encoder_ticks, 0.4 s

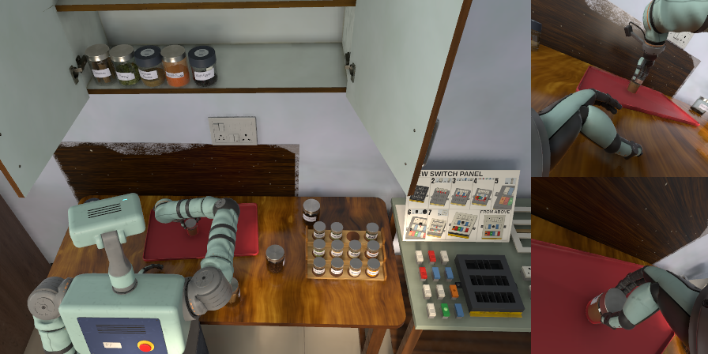R joints 99 28 -96 84 93 -106 161, 574 -55 785, 0 1 -100, 72 -69 0, 39, tips 13 11 104, 17 62 105, 3 63 104. L joints -21 2 -21 126 52 -35 34, 346 33 748, 24 -91 -34, -97 -26 0, 66, tips 13 0 104, 18 -78 105, 4 -79 105. Torso joints 167. Base. Camera -562 -459 2267, 68 5 -73, 3 -100 -4
3173,2368,961,3005,3109,838,3880,39,13,11,104,17,62,105,3,63,104,1807,2070,1810,3483,2638,1645,2435,66,13,0,104,18,-78,105,4,-79,105,167,0,0,2048

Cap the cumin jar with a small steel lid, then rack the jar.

3186,2349,948,2978,3151,818,3921,25,15,34,99,17,48,102,4,55,103,1808,2069,1811,3484,2638,1642,2437,66,13,0,104,18,-78,105,4,-80,105,167,0,0,2048
